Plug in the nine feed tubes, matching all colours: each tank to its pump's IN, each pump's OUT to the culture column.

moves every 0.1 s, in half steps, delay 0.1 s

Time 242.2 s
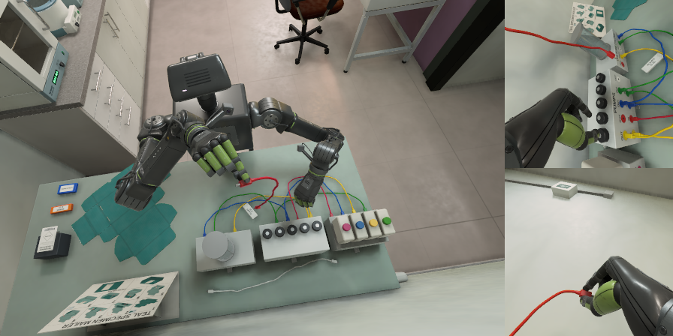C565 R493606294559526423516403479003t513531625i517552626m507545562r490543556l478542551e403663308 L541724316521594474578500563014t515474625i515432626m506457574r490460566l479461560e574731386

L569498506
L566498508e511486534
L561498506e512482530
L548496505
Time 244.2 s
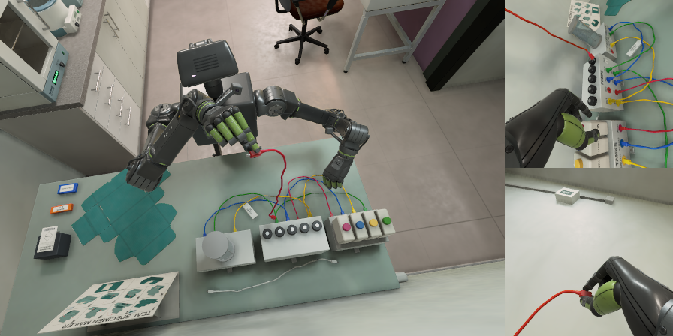C565 R499605313559526423516403480003t513531625i517552626m507545562r490543556l478542551e409662324 L568724336522594474577500563014t515474625i515432626m506457574r490460566l479461560e582729411

B444529500
B443529500
B444529500
B446528500
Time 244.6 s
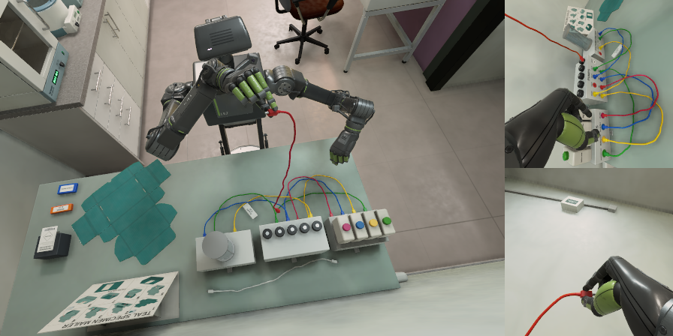C565 R508606335559526423516403479002t510531624i517552626m507545562r490543556l478542551e418663349 L577724359522594474577500563014t515474625i515432626m506457574r490460566l479461560e591729437

Rt510528489 B449526499
L498498499 B455523499
B463519500
B471515500
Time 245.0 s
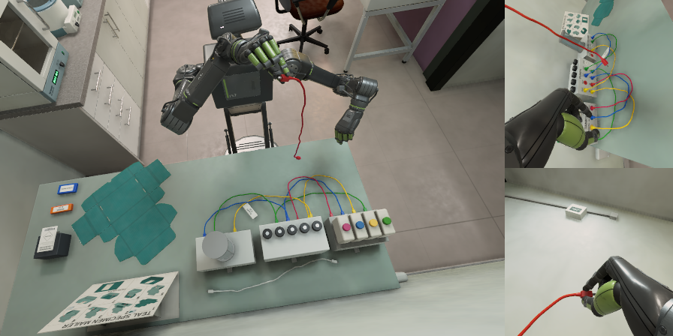C565 R517605362559526423516403480002t509531624i517552626m507545562r490543556l478542551e427663373 L587724385522594474578500563014t515474625i515432626m506457574r490460566l479461560e600729460

B480510500
B490505500
Rt511528489
hold
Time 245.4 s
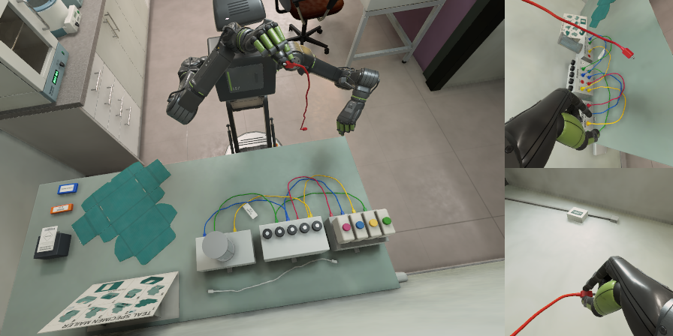C565 R520605370559526423516403480002t509531624i517552626m507545562r490543556l478542551e430663383 L589724393522594473578500563014t515474625i515432626m506457574r490460566l479461560e604729470

hold
hold
hold
hold
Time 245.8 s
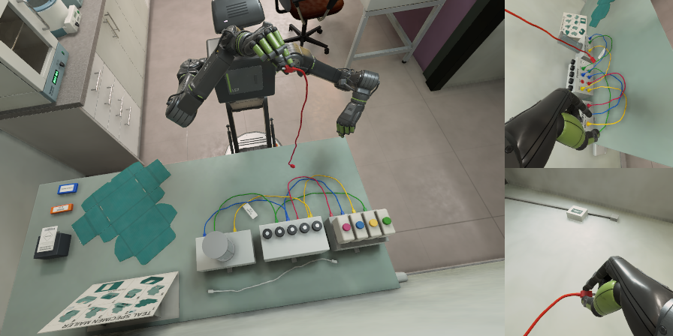C565 R520606368559526423516403479002t510531624i517552626m507545562r490543556l478542551e430663383 L589724392522594474577500563014t515474625i515432626m506457574r490460566l479461560e604729470

Rt512529489
hold
hold
hold
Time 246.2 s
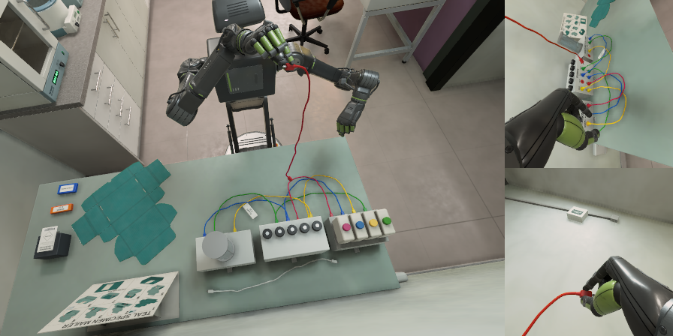C565 R520606369559526423516403479003t512531624i517552626m507545562r490543556l478542551e430663383 L589724392522594474578500563014t515474625i515432626m506457574r490460566l479461560e604729470

hold
hold
hold
Rt506530488
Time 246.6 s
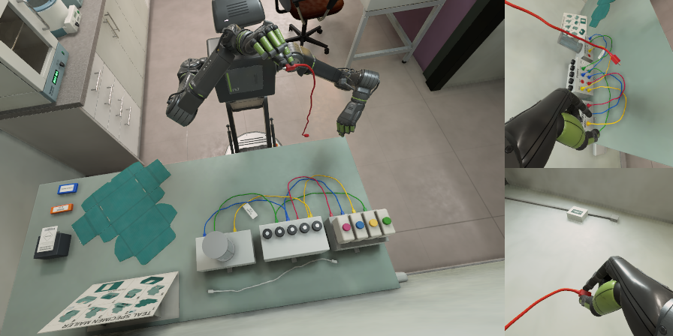C565 R520606369559526423516403479003t515530625i517552626m507545562r490543556l478542551e430663383 L589724392522594474578500563014t515474625i515432626m506457574r490460566l479461560e604729470

R499502504502498501500 L503498503
R505520503512494503500 L525498507
R513540506519492505500 L549500511
R521554508527488507500 L562508515499496498500
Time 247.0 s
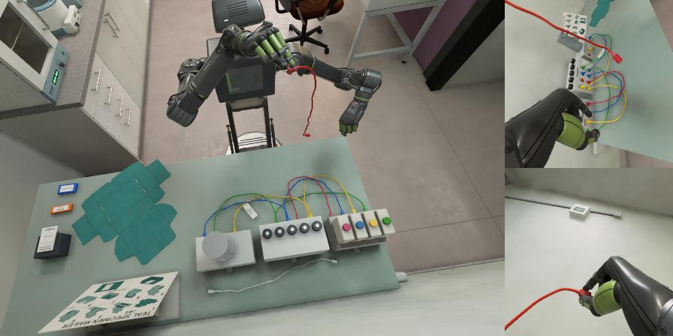C565 R521609369560531427518405474003t515530625i517552626m507545562r490543556l478542551e431664383 L593724393522594474578500563014t515474625i515432626m506457574r490460566l479461560e604729471

R527560509531484508500t505529489e502506499 L560518514496490493500
R525564507533484509500e494498500 L537534510494482490500
R521564506533486509500e501510496 L514546508492476485500
R521566506533486509500 L498554506490472483500
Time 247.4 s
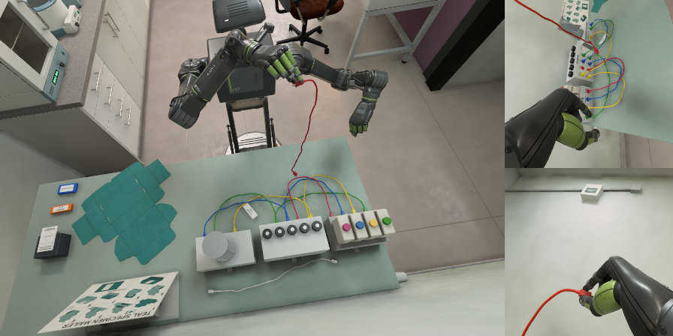C565 R527622370565548441526413458003t514530625i517552626m507545562r490543556l478542551e431666382 L604729395527592473572499569014t515474625i515432626m506457574r490460566l479461560e601733474

R525564507533484509500 L495556505490470483500
R528564505533484509500 L493558504490472483500
R528566505533484509500 L493558502490472483500
R526566505533484509500 L493558502490472485500
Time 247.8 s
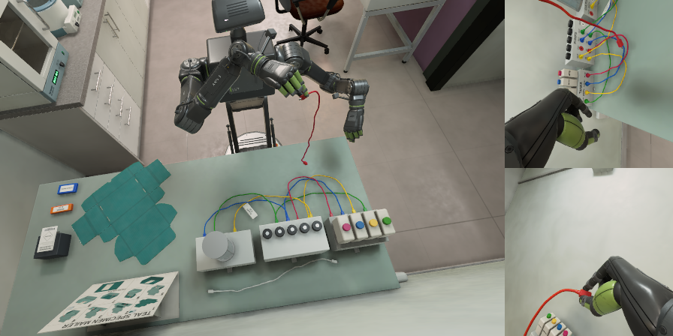C565 R534640372566567466539431440003t514530625i517552626m507545562r490543556l478542551e434672381 L605744396546585475553496585014t515474625i515432626m506457574r490460566l479461560e590745482

R522566504533484509500t504529489 L493556504490472485500
R510572503533486509500 L493556504490472483500e429548524
R490576499531488508500 L493556502490472483500
R454572494523492506500 L493550502492476485500
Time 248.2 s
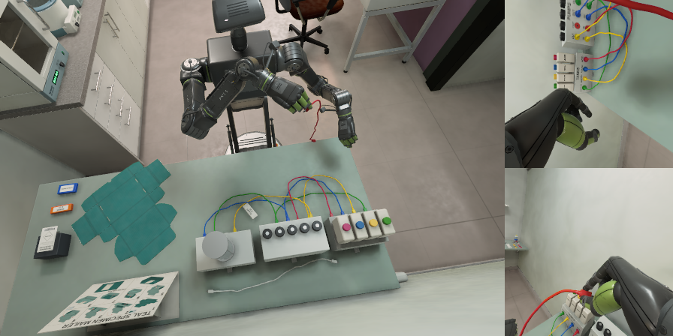C565 R538657374563577492551450430003t513531624i517552626m507545562r490543556l478542551e437681380 L605757397560577481533498594014t515474625i515432626m506457574r490460566l479461560e576755489

R424562490515496506500 L493538502493480488500
R408554488509498505500 L495520503496488493500
R404546488505500503500
R405546491501502504500 L499498502
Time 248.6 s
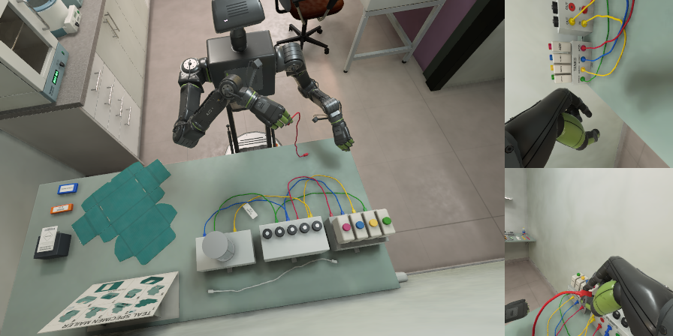C565 R521670371561579502554460426003t512531624i517552626m507545562r490543556l478542551e425694378 L604764397568572486521500598014t515474625i515432626m506457574r490460566l479461560e564761491

R406548493501502504500
R408552496503502505500
R408556496503502503500
R409558500503502503500
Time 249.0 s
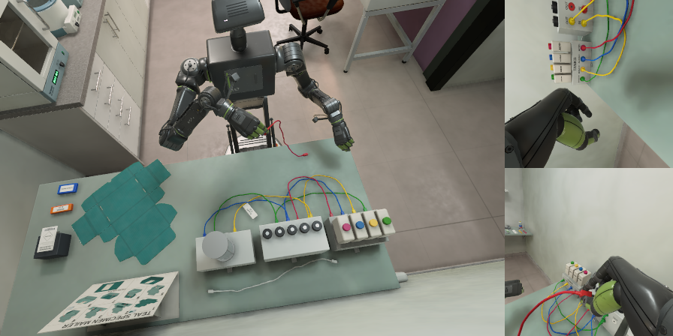C565 R504680369559581502554462425003t512531624i517552626m507545562r490543556l478542551e406705382 L604764397568572486521500598014t515474625i515432626m506457574r490460566l479461560e564761491

R412562503503502505500
R416562504503502505500
R416564504505502503500
R415564506505502503500
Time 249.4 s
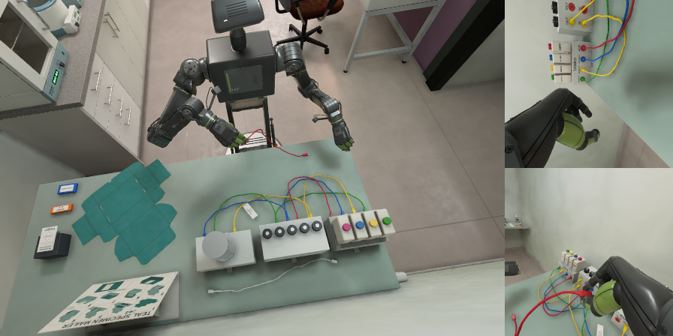C565 R482696369557582503553465423003t512531624i517552626m507545562r490543556l478542551e386716393 L604764397568572486521500598014t515474625i515432626m506457574r490460566l479461560e564761491

R417564507503502505500
R418564505503502505500
R418564503505502505500e431506593
R423568502505502505500
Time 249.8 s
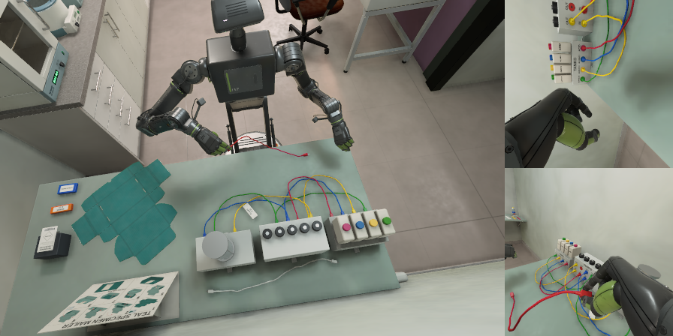C565 R465709369555583503552468421003t512531624i517552626m507545562r490543556l478542551e368721412 L604764397568572486521500598014t515474625i515432626m506457574r490460566l479461560e564761491

R426572499506504508500t508529489
R431576496510506509500
R436578493509508511500
R439582490511510513500
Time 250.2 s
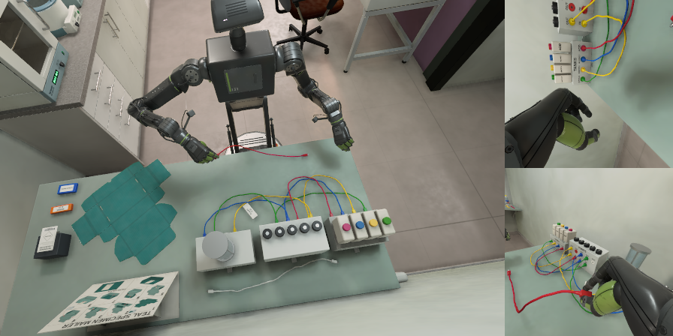C565 R448726369551586506551475418003t512531624i517552626m507545562r490543556l478542551e356717431 L604764397568572486521500598014t515474625i515432626m506457574r490460566l479461560e564761491

R441584488511510513500
R443584489511510511500
R443582489511510511500
R441582488513510514500
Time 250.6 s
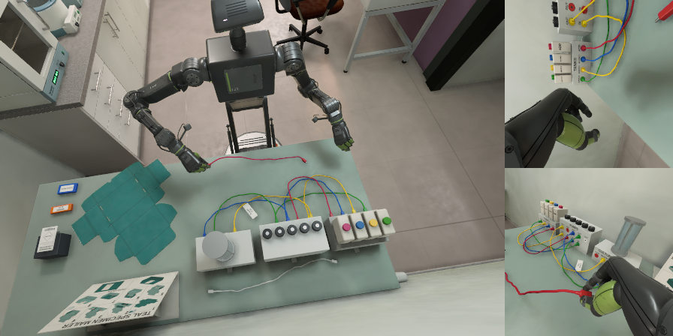C565 R433747366543590510546488412003t513531624i517552626m507545562r490543556l478542551e351713439 L604764397568572486521500598014t515474625i515432626m506457574r490460566l479461560e564761491

R441584488513510514500
R441584488511510513500
R441584488511510513500
R443582489511508513500
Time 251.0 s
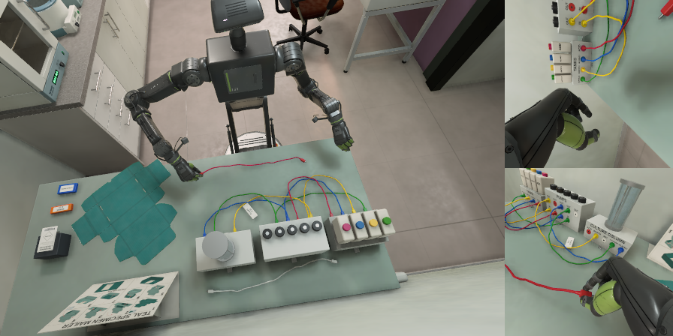C565 R419766363535592516539501408003t513531624i517552626m507545562r490543556l478542551e351714442 L604764397568572486521500598014t515474625i515432626m506457574r490460566l479461560e564761491

R447580490509508511500
R455574490506506508500
R467566493505504505500
R476552496
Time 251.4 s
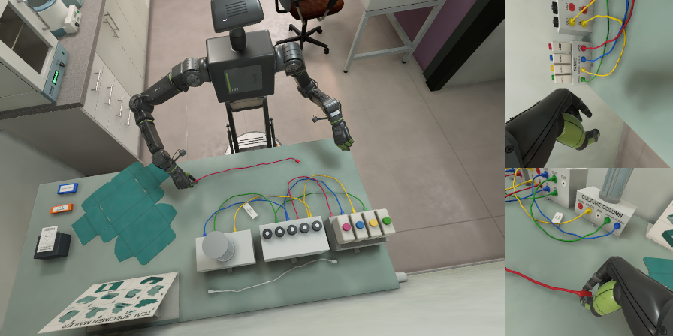C565 R408784361530593521535510407003t513531624i517552626m507545562r490543556l478542551e354721442 L604764397568572486521500598014t515474625i515432626m506457574r490460566l479461560e564761491

R484536498
R494518500
hold
hold
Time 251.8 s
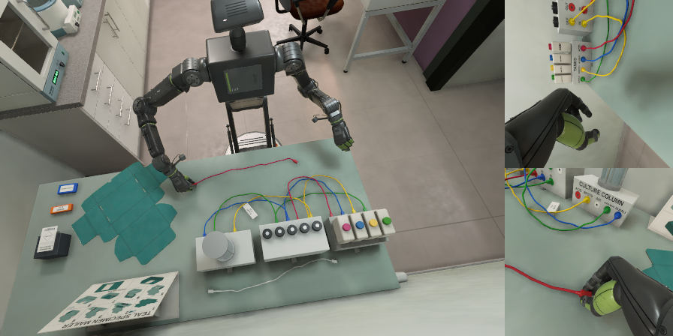C565 R405791361529593521534510407003t513531624i517552626m507545562r490543556l478542551e356725442 L604764397568572486521500598014t515474625i515432626m506457574r490460566l479461560e564761491

hold
hold
R502500499 L502500501
R505500497 L502500499
hold
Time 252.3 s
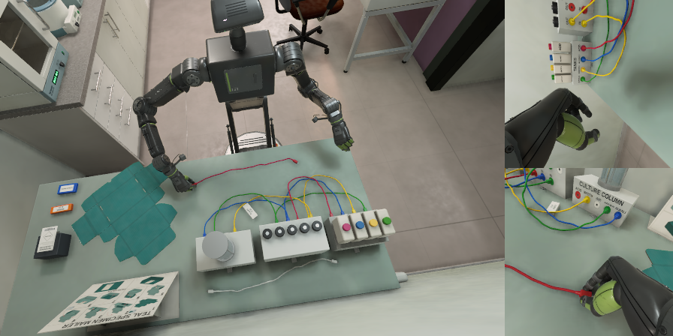C565 R405791361529593521534510406003t513531624i517552626m507545562r490543556l478542551e356725441 L604764397568572486521500598014t515474625i515432626m506457574r490460566l479461560e564761491

L502500501
hold
hold
hold
Re512528509
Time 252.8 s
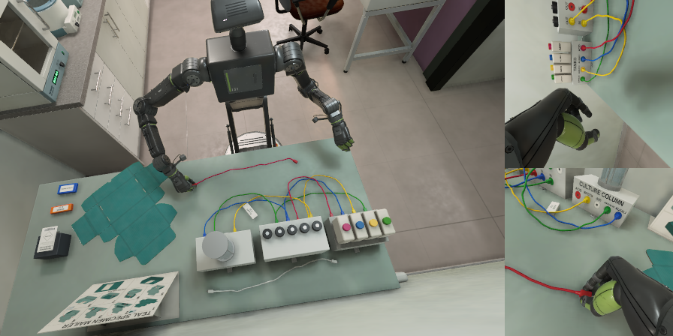C565 R405791360529593521534510406003t513531624i517552626m507545562r490543556l478542551e356725441 L604764397568572486521500598014t515474625i515432626m506457574r490460566l479461560e564761491

R502498499e526554519
R500498500499500502500e534562522
Re538562519
Re546562514
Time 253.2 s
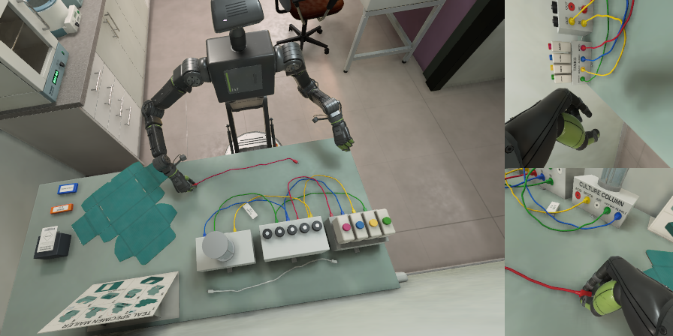C565 R405791360529593521534510406003t513531624i517552626m507545562r490543556l478542551e361735444 L604764397568572486521500598014t515474625i515432626m506457574r490460566l479461560e564761491

R498498499e551560512
Re556558507
Re560556502
R500498500e563552498
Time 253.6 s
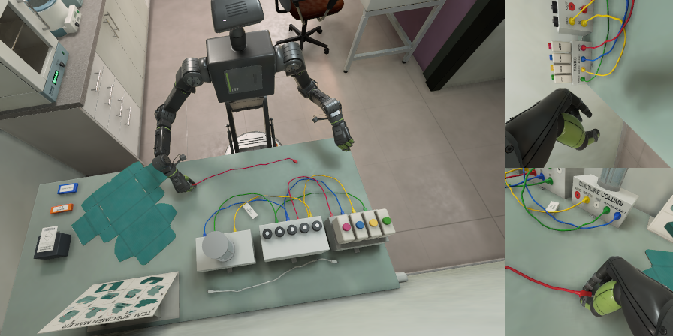C565 R405791360529593521534510407003t513531624i517552626m507545562r490543556l478542551e372748447 L604764397568572486521500598014t515474625i515432626m506457574r490460566l479461560e564761491

R498498499e566546493
R498498499499500502500e569542490
Re553528489
hold
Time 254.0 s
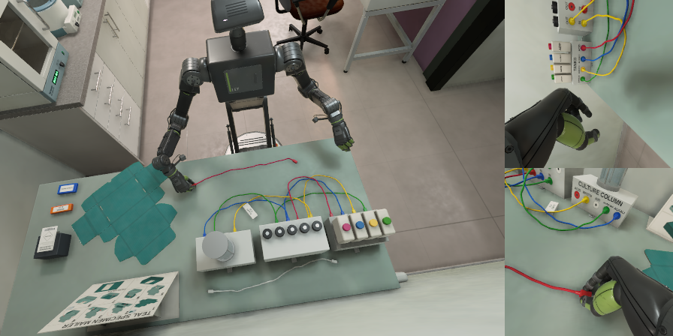C565 R405791360529593521534510407003t513531624i517552626m507545562r490543556l478542551e386759446 L604764397568572486521500598014t515474625i515432626m506457574r490460566l479461560e564761491

R500498500500500500500
Rt506529489i506471485
hold
hold
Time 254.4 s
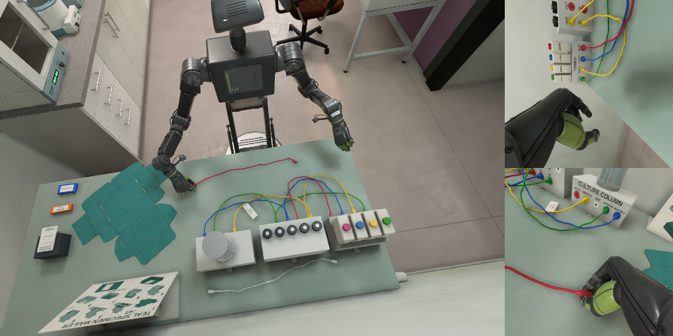C565 R405791360529593521534510407003t513531624i517552626m507545562r490543556l478542551e389760445 L604764397568572486521500598014t515474625i515432626m506457574r490460566l479461560e564761491

Rt505525491i505475488
Rt502511497i502489496
Rt500499500i500501500
Rt500497500i499503500
Rt500496500i499504500
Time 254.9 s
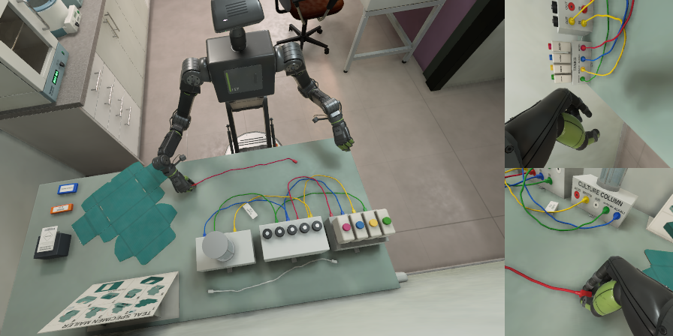C565 R405791360529593521534510407004t512530624i517552626m507545562r490543556l478542551e389760445 L604764397568572486521500598014t515474625i515432626m506457574r490460566l479461560e564761491

Rt502491500i499515499m500500503r500498504l501498502
Rt502493500m500499507r500499503l500499503
Rt502499500i499510500m500497506r500498507l501498505
Rt501505500i499502500m500500505r500500504l500499504
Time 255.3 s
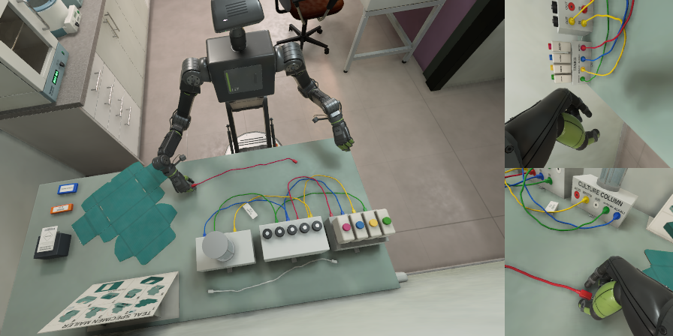C565 R405791360529593521534510407018t514522625i516565625m507545565r490542558l478541553e389760445 L604764397568572486521500598014t515474625i515432626m506457574r490460566l479461560e564761491

Rm500501504r500500504
R499496502r500500502l500500502
R499478502r500500502
R500452500m499500502l501500502
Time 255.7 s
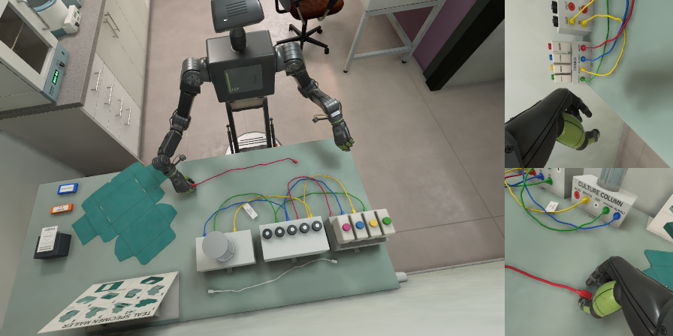C565 R405791360529593521534510407015t515526625i515567625m507544571r490542563l478540557e389760445 L604764397568572486521500598014t515474625i515432626m506457574r490460566l479461560e564761491

R500430500r500499501
R499416502r500499501
R501416502m500499501r500499501l500500501e486486474
R502424501
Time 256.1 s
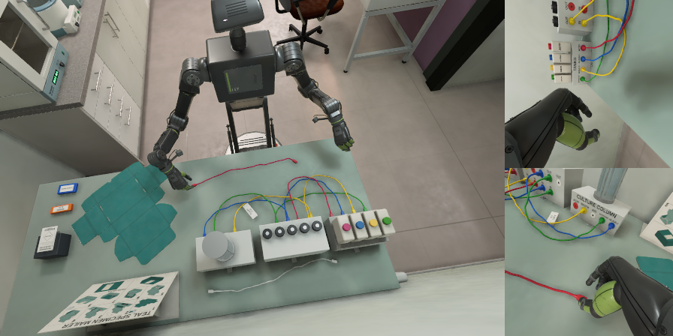C565 R405777360529594521534510406014t515527625i515567625m506544573r490541565l479540559e386757442 L604764397568572486521500598014t515474625i515432626m506457574r490460566l479461560e564761491

R502452501r500500501
hold
R499496502
hold
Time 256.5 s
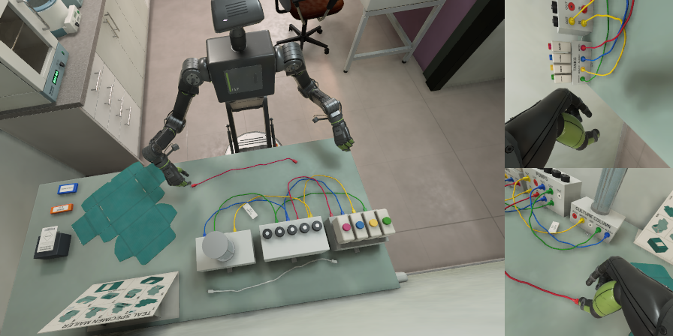C565 R405767360529593521534510406014t515527625i515567625m506543574r490540566l478539560e384755438 L604764397568572486521500598014t515474625i515432626m506457574r490460566l479461560e564761491

hold
R501504502499500504500 L484502498
R501508502495500509500 L464508496
R503510505491498516500 L450512495
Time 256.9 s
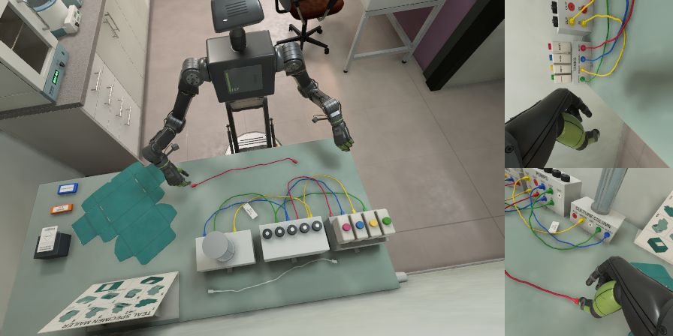C565 R405767360529594521534510407014t515527625i515567625m506543574r490541566l478539560e384755438 L604764397568572486521500598014t515474625i515432626m506457574r490460566l479461560e564762491

R505514505489498526500 L441514494
R505514505486498529500 L438516493e447518496
R506514508486498529500 L436518493e447516498
R506516508485498531500 L436516493500506500500e475504510
